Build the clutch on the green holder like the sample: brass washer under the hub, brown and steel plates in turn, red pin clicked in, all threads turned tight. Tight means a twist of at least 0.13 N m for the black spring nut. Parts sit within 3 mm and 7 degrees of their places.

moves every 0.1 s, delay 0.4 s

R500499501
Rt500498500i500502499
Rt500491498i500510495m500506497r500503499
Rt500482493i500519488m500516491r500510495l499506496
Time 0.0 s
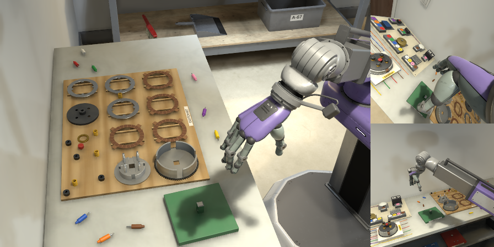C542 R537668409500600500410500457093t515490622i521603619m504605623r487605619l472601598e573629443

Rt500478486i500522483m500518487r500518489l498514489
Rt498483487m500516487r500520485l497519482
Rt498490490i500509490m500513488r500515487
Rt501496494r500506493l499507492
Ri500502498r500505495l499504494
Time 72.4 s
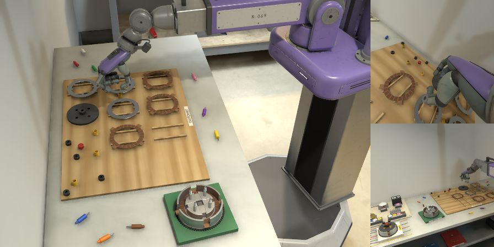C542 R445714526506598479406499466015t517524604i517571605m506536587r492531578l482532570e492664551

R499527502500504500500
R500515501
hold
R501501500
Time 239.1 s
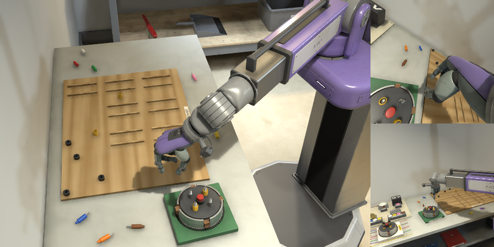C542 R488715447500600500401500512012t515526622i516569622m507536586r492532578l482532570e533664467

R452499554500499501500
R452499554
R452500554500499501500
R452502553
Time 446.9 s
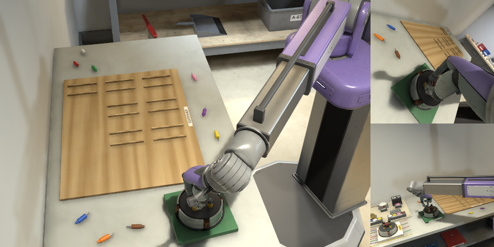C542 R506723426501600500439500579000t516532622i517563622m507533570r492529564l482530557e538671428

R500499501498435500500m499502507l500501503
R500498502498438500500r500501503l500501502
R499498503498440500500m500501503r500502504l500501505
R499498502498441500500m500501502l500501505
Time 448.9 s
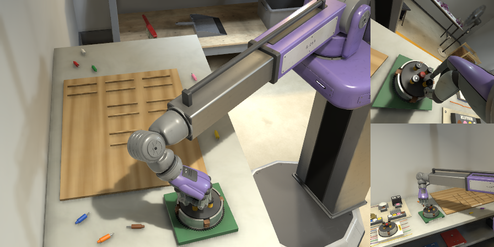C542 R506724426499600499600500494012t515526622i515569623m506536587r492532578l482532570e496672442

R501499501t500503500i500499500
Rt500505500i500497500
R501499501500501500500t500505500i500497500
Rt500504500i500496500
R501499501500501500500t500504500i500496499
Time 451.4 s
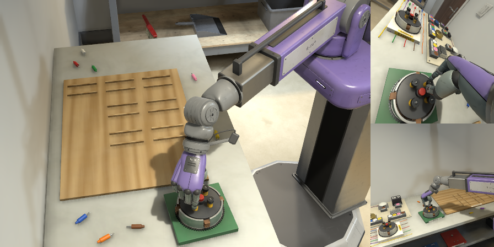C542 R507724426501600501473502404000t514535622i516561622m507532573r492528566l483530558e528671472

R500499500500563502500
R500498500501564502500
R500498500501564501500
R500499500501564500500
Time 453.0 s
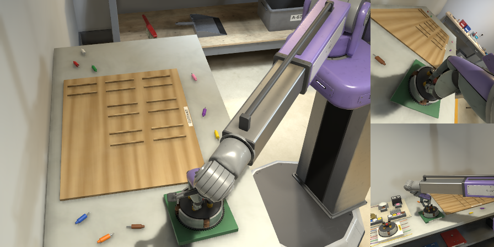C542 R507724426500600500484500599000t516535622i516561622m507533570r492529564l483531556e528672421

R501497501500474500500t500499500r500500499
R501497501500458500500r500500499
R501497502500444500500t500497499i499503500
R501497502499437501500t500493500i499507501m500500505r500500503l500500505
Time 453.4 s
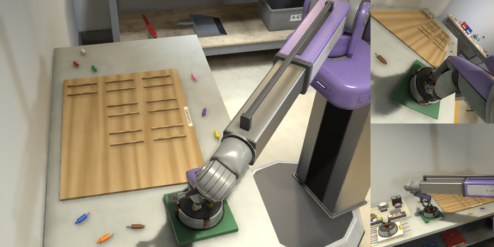C542 R507724426500600500479500598000t516534623i516563622m507533570r492529564l483531556e529672421

R501498501499435501500t499493499m500501506
R501498501499436501500i500503500m500502511r499501509l500500509
R500499501499435500500t500498500m500502507r499501506l500500505
R501499502499436500500i500499500m499503505l500501507
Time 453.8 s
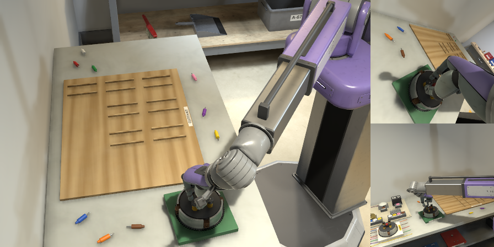C542 R507723426501600501428500569002t516532622i515565623m507533570r492529564l483531556e539671429

R500499502499436500500m499501503r500501503l500501506
R500498502498439500500m500501503r500501503l500501505
R499498502498440500500t499499500r500501503l500501502
R499498502498440500500m500501502l500501502
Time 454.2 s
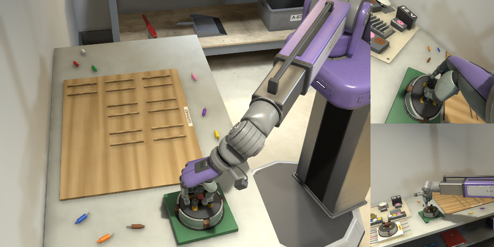C542 R507723426501600501401501489012t515526622i515569623m507535581r491529573l482531564e547670451

R499498501498439500500m500500503
R499498501498438499500
R499498500499436498500
R499498500499436498500
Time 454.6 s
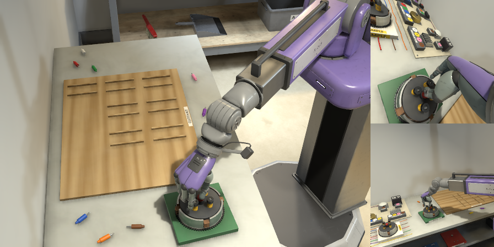C542 R507723426500600502440502420012t515526622i515569623m507536584r491531577l482532569e539670468

R500498500499436498500
R500498501499435498500
R500498501500435499500
R500500501500436499500
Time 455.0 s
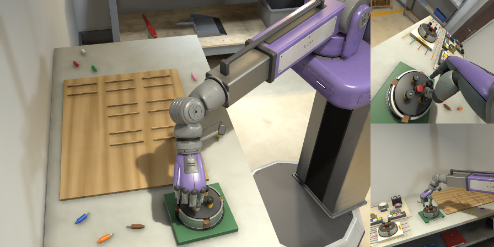C542 R507723426499600501509502400012t515526622i515569623m506536587r491531578l482532570e519670470

R500502501501438499500
R500502501501457498500
hold
R500499502501495499500
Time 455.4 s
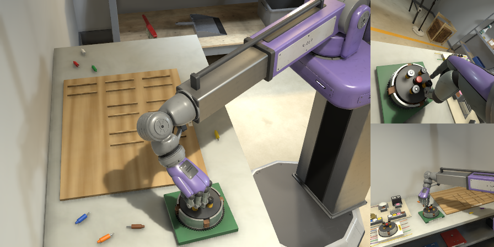C542 R507723426498600499587501451012t515526622i515569623m506536587r491531578l482532570e501671457

hold
hold
R501499501500501500500t500503500i500495499
Rt500505500i501493499
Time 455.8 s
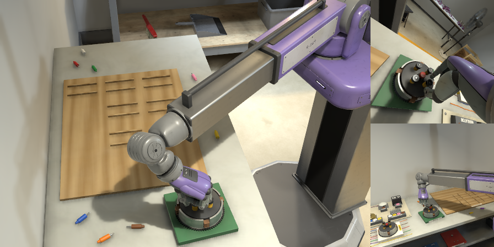C542 R507724426500600499600500498012t515526622i515569623m506536587r491531578l482532570e497672441

R501499502500501500500i501495499
Rt500504500i500500501
R500498501500501500500t500504500
R500498501t500499500
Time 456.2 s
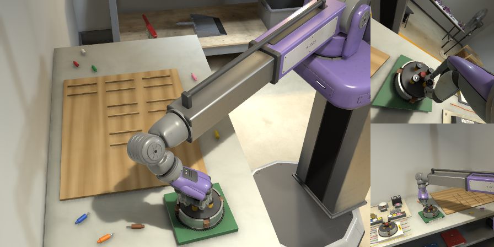C542 R507724426500600500600500498009t515528622i515566623m506536587r491531578l482532570e496672441

R500499501500502500500i500498500
R501499501500503500500i500496500
R501499501500505500500i500495499
R500498502500507500500i501495499
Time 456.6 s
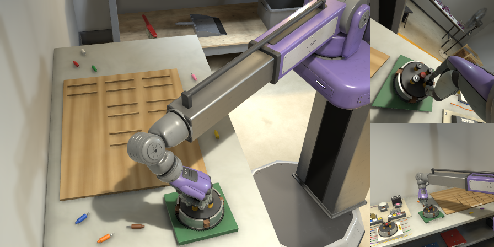C542 R507724426500600500600500497004t515531622i516565623m506536587r491531578l482532570e496672441

R500499502500514500500t500501500i500501500
R500499502500523501500t501508498i501494499m500500499r500500499l501500500
R500499501499539501500t502514496i502487497m500498496r500499496l501499497
R501499501499553501500t502518493i503482494l502499496
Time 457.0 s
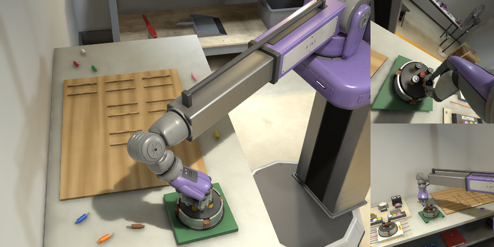C542 R507724426500600501600500492004t515530622i516561622m506536587r491531578l482532570e496672442

R501499502499561500500t502516494m500498496r500499496
R501498502499563500500t503519493i503483494m500498496r500499496l502500496
R501498501499564500500t505518494m500498496r500499496l502500496
R501498502499563501500m500499496r500499496l501499496
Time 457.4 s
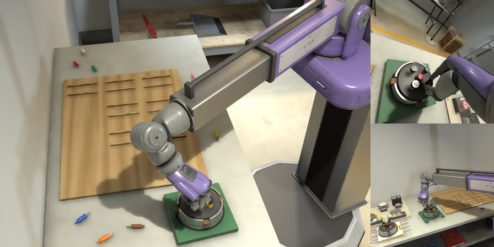C542 R507724426500600501593501464001t515532622i516560622m506536585r491531577l482532569e498672450

R501498502500563501500m500499496r500499496l501499496
R501499502500563501500t507518493m500499496r500499496l500500497
R502499501499561501500i501482494m500499496r500499496l500500497
R502498501499560502500t508517494m500499496r500499496
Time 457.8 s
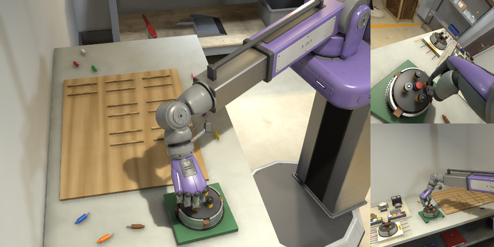C542 R506724426501600501525501403000t512533621i518559622m507533580r492529572l484531563e512672467

R502498501500559502500
R501499501501560502500m500500497r500500497l500501499
R501499500501561501500
R501499500501563501500
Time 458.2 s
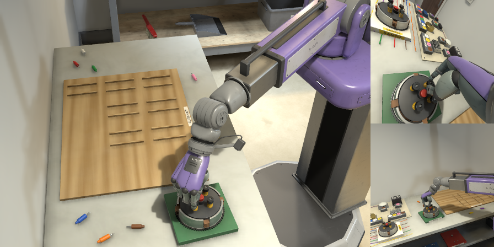C542 R506724426502600500445501416000t512534621i518560622m507532575r492528568l483530559e532671471

R500498500501564501500t505516494m500501498r500501498l501500500
R500498501501564501500
R500498500501564501500
R501499500501564500500
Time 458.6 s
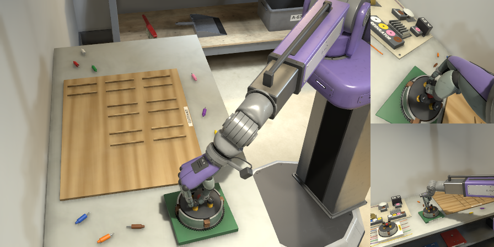C542 R507724426502600499402502481000t515535622i517561622m507531571r492528565l483531557e546671459

R501499500502564500500
R500498500502563499500
R500498500502547499500
R500498500501524499500
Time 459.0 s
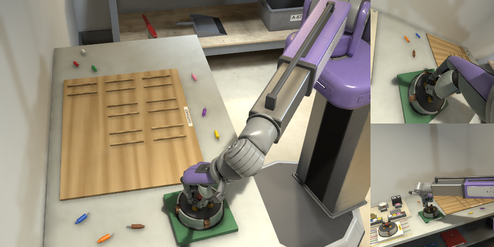C542 R507724426500600498422501562000t516534622i517560622m507532570r492529564l483531556e544671438

hold
hold
R501498500500498500500t504515494i502483495
R501498500500495500500t502507498i501492498
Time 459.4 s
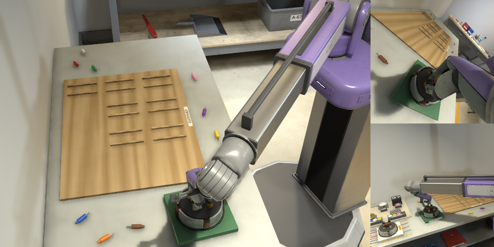C542 R507724426499600500482500598000t516534622i517560622m507532570r492529564l483531556e530672422

R500497500500487500500t500499500i501500500r500500501
R500496500500477500500i500501500r500500501
R501496501500460500500t500499500r500500499
R501496502500447500500t500499500i500499500r500500499
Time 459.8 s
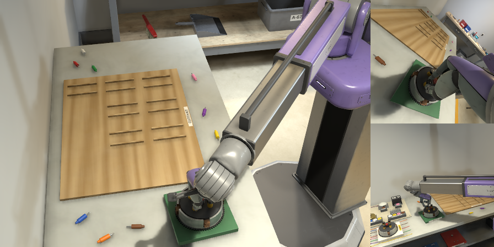C542 R507724426500600500484500599000t516534622i517560622m507532570r492529564l483531556e528672421

R501497502500438500500t500498500i499500500
R501497501500435500500t499494500i499505501m500500503r500500502l500500502
R501498501500435501500i499506501r500500505l500499505
R501499502499436501500m500502510r499502509l499501507
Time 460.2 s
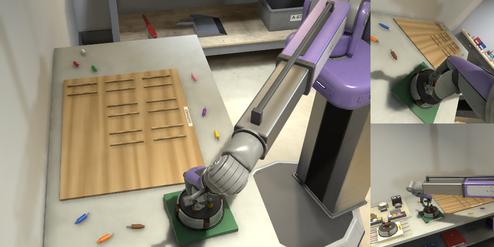C542 R506723426500600500455500590000t516533622i517564622m507532570r492529565l483531557e535671425

R501499502499436500500i499502500m500501507l500500507
R500498502499436500500m500503511r499502505l499501508
R500498502498437500500r499501504l499501507
R499498502498440500500m500502506l500501503
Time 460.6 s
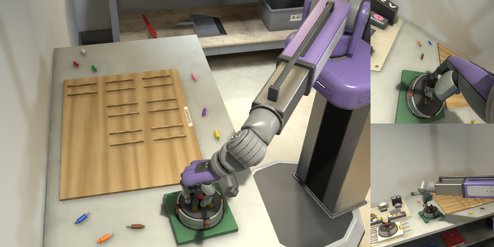C542 R507723426501600501401501516008t515527622i516568623m507532573r493528569l483530560e547670444

R499499502498441500500l500501502
R499499501498440500500r500500501l500501502
R499499501499438500500m500501501l500501502
R499498500499436499500
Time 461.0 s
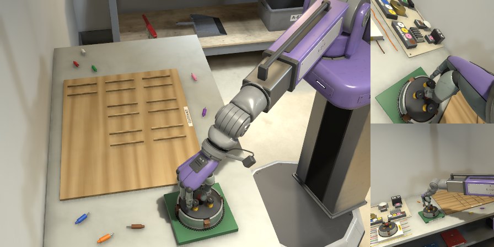C542 R507723426501600501423502436011t515527622i515569623m507535584r491531577l482531569e543670464

R500498500499435499500
R500498501499435498500
R500498502500435498500
R500498501500435498500
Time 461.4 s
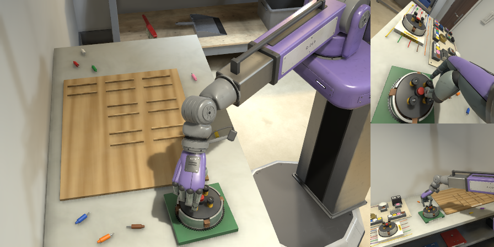C542 R507723426499600502483501402011t515526622i515569623m507536586r491531578l482532570e526670472

R500500501500435499500
R500502501500436499500
R500502501501453499500
R500501500501475499500
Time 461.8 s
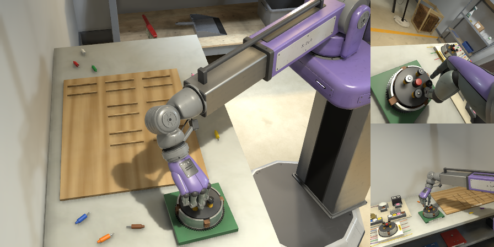C542 R507723426499600500572501430011t515526622i515569623m507537587r491531579l482532570e506670462

R500499502501493499500
hold
hold
R501499501t500503500i500497500
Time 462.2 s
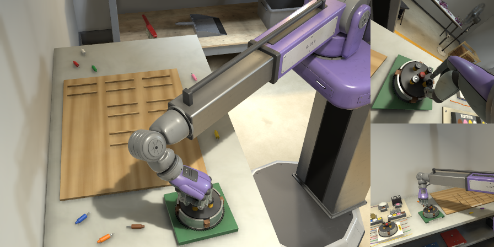C542 R507724426499600499600501496011t515526622i515569623m507537587r491531579l482532570e497671443

Rt500505500i501495500
R501499501500501500500t500505500
Rt500505500i501495499
R500499501500501500500t500504500i500495499
R500499501500501500500t500502500i500498500
